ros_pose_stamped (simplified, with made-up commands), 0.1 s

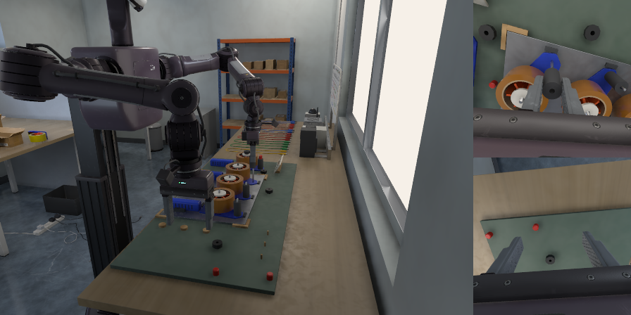R 441 -424 178, 0 0 -100, -100 0 0, 84. L 477 175 133, 0 0 -100, 17 -99 0, 25. Base. Camera 698 -1017 551, -22 92 -32, 97 23 -1
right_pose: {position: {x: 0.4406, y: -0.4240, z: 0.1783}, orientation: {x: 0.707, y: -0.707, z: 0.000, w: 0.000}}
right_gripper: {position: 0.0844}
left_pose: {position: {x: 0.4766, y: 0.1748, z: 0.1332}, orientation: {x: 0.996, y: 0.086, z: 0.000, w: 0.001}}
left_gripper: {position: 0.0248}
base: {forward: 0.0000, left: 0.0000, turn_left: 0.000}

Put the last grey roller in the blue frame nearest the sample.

right_pose: {position: {x: 0.4406, y: -0.4238, z: 0.1783}, orientation: {x: 0.707, y: -0.707, z: 0.000, w: 0.000}}
left_pose: {position: {x: 0.4785, y: 0.1750, z: 0.1297}, orientation: {x: 0.996, y: 0.086, z: 0.000, w: 0.001}}
left_gripper: {position: 0.0002}
base: {forward: 0.0000, left: 0.0001, turn_left: 0.000}
